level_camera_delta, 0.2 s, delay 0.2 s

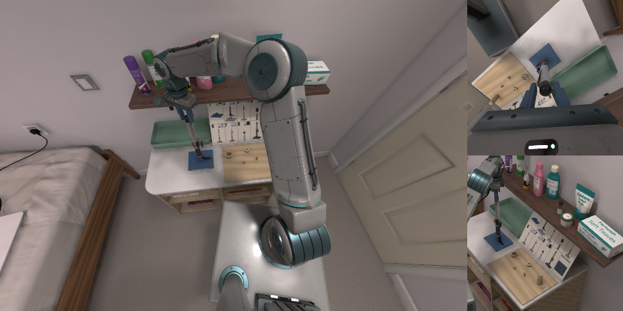R -198 482 494, 0 100 0, -90 0 43, 34. Camera 1534, 0 84 54, 100 0 0

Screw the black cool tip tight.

R500500500501424500466
